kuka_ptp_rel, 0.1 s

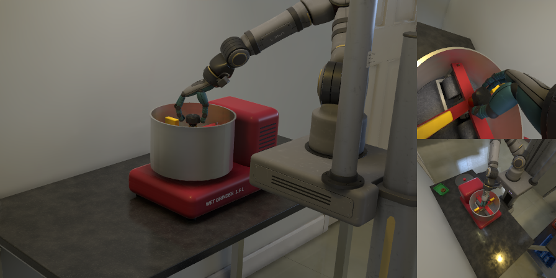R joints 65 48 82 128 94 -28 -138, 454 100 233, 0 1 -100, 87 50 0, 45, tips 13 10 104, 20 68 105, 6 68 105. Torso joints 588. Base. Camera -679 1227 731, 65 -69 -33, -72 -70 4

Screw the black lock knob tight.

PTP_REL {A1 -0.07, A2 -0.19, A3 -0.07, A4 0.05, A5 -0.25, A6 0.05, A7 0.56}
GRIP(34.3)
